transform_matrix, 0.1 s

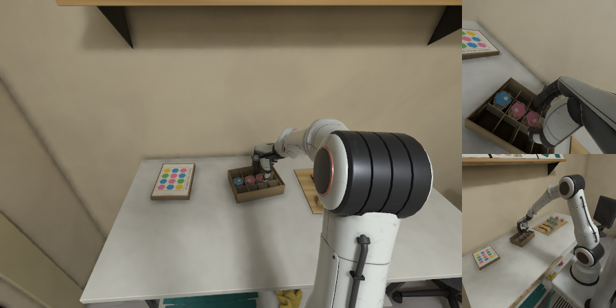R 706 -17 80, 4 2 -100, 98 21 4, 53, tips 21 29 177, 34 104 178, 9 104 178, -14 56 92, -30 56 81. Base. Camera 29 152 699, 80 -4 -60, -5 -100 0
matrix: -0.215 0.976 0.042 0.706 0.977 0.214 0.018 -0.017 0.009 0.044 -0.999 0.080; gripper: 0.053; thumb: 0.021 0.029 0.177; index: 0.034 0.104 0.178; middle: 0.009 0.104 0.178; ring: -0.014 0.056 0.092; little: -0.030 0.056 0.081
base: 0.000 0.000 0.000

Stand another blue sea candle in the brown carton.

matrix: -0.213 0.976 0.038 0.694 0.977 0.212 0.017 -0.044 0.009 0.040 -0.999 0.097; ring: -0.014 0.057 0.093; little: -0.030 0.056 0.083
